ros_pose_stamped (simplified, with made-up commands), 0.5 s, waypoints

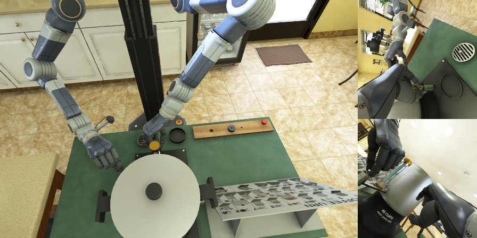R 570 -81 186, 68 41 -61, 40 50 77, 27, tips 15 18 124, 15 76 125, 6 43 74, -10 40 66, -22 39 60. L 483 51 169, 46 5 -89, -10 99 0, 3, tips 14 -33 125, 16 -57 126, 6 -44 68, -10 -42 61, -22 -40 55. Base. Camera 830 113 807, -59 4 -81, 10 100 -2
right_pose: {position: {x: 0.5696, y: -0.0810, z: 0.1862}, orientation: {x: 0.352, y: 0.825, z: 0.358, w: 0.259}}
right_gripper: {position: 0.0267}
right_thumb: {thumb_x: 0.0151, thumb_y: 0.0179, thumb_z: 0.1242}
right_index: {index_x: 0.0148, index_y: 0.0756, index_z: 0.1253}
right_middle: {middle_x: 0.0065, middle_y: 0.0434, middle_z: 0.0739}
right_ring: {ring_x: -0.0099, ring_y: 0.0399, ring_z: 0.0659}
right_little: {little_x: -0.0216, little_y: 0.0389, little_z: 0.0597}
left_pose: {position: {x: 0.4826, y: 0.0514, z: 0.1694}, orientation: {x: -0.050, y: 0.970, z: 0.011, w: 0.236}}
left_gripper: {position: 0.0027}
left_thumb: {thumb_x: 0.0144, thumb_y: -0.0327, thumb_z: 0.1247}
left_index: {index_x: 0.0160, index_y: -0.0571, index_z: 0.1258}
left_middle: {middle_x: 0.0063, middle_y: -0.0437, middle_z: 0.0678}
left_ring: {ring_x: -0.0096, ring_y: -0.0416, ring_z: 0.0605}
left_little: {little_x: -0.0217, little_y: -0.0404, little_z: 0.0550}
base: {forward: 0.0000, left: 0.0000, turn_left: 0.000}

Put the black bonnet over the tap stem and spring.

right_gripper: {position: 0.0265}
right_thumb: {thumb_x: 0.0149, thumb_y: 0.0174, thumb_z: 0.1242}
right_index: {index_x: 0.0146, index_y: 0.0760, index_z: 0.1252}
right_middle: {middle_x: 0.0065, middle_y: 0.0434, middle_z: 0.0732}
right_ring: {ring_x: -0.0100, ring_y: 0.0399, ring_z: 0.0657}
right_little: {little_x: -0.0217, little_y: 0.0397, little_z: 0.0589}
left_pose: {position: {x: 0.4827, y: 0.0514, z: 0.1695}, orientation: {x: -0.050, y: 0.970, z: 0.011, w: 0.237}}
left_gripper: {position: 0.0145}
left_thumb: {thumb_x: 0.0146, thumb_y: -0.0251, thumb_z: 0.1248}
left_index: {index_x: 0.0152, index_y: -0.0673, index_z: 0.1257}
left_middle: {middle_x: 0.0063, middle_y: -0.0437, middle_z: 0.0698}
left_ring: {ring_x: -0.0096, ring_y: -0.0416, ring_z: 0.0625}
left_little: {little_x: -0.0217, little_y: -0.0395, little_z: 0.0570}
base: {forward: -0.0001, left: 0.0000, turn_left: 0.000}
